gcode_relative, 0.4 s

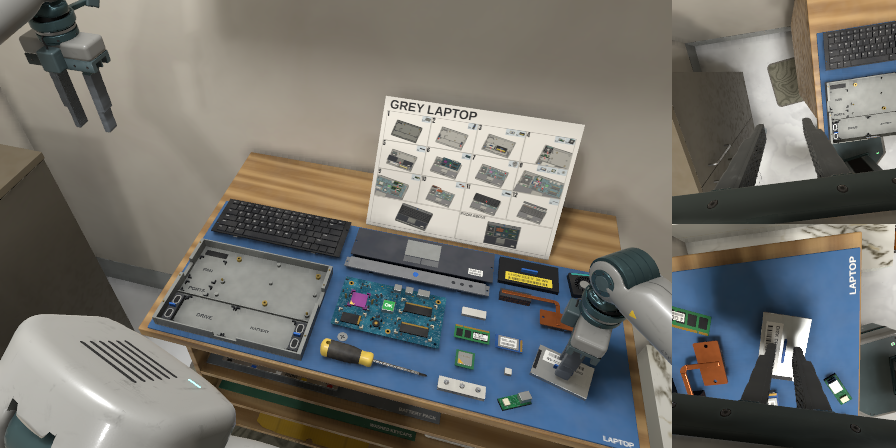R 433 -553 859, 0 0 -100, -90 44 0, 24. L 698 338 1155, 0 0 -100, -19 -98 1, 52. Base. Camera -56 -180 1696, 69 6 -72, 8 -100 0

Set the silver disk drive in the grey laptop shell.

T1 G91 G1 X-0.2 Y-0.3 Z-7.7
